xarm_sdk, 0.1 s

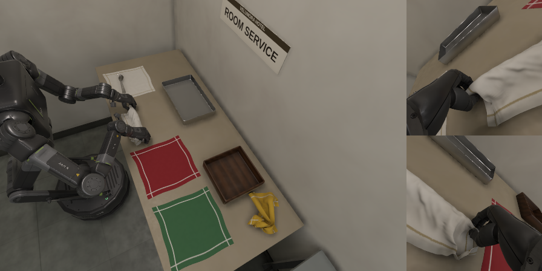R 459 -169 814, 0 0 -100, 100 -1 0, 0, tips 17 43 122, 22 59 125, 4 58 124, -13 55 122, -28 57 109. L 459 84 814, 1 -1 -100, -100 -1 -1, 0, tips 17 -45 121, 22 -59 125, 4 -56 123, -13 -55 122, -28 -57 109. Base. Camera 403 -901 1875, 31 47 -82, 89 -45 8
right.set_servo_cartesian([458.5, -169.0, 814.1, 179.9, -0.2, 89.7])
right.set_gripper_position(4)
right.move_thumb(16.7, 43.1, 122.0)
right.move_index(21.9, 59.0, 124.9)
right.move_middle(3.9, 58.2, 124.3)
right.move_ring(-12.8, 54.9, 121.8)
right.move_little(-27.9, 56.8, 109.1)
left.set_servo_cartesian([458.8, 83.6, 813.8, -179.6, -0.4, -89.7])
left.set_gripper_position(0)
left.move_thumb(17.0, -44.9, 121.3)
left.move_index(22.0, -58.8, 124.8)
left.move_middle(3.7, -55.5, 123.1)
left.move_ring(-12.5, -55.1, 121.6)
left.move_little(-27.8, -57.0, 109.3)
base.move(0.0, 0.0, 0.0)

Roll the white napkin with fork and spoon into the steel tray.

right.set_servo_cartesian([457.8, -168.8, 812.3, 180.1, -0.2, 89.7])
right.set_gripper_position(3)
right.move_thumb(18.9, 66.7, 109.9)
right.move_index(19.9, 43.0, 118.8)
right.move_middle(4.6, 50.6, 121.3)
right.move_ring(-12.7, 54.4, 121.8)
right.move_little(-27.9, 56.7, 109.1)
left.set_servo_cartesian([458.8, 83.2, 812.3, -179.9, -0.4, -89.7])
left.move_thumb(18.7, -66.7, 110.4)
left.move_index(20.1, -41.9, 118.8)
left.move_middle(4.6, -50.9, 121.7)
left.move_ring(-12.5, -53.3, 121.6)
left.move_little(-27.8, -56.0, 109.3)
base.move(0.0, -0.1, 0.0)
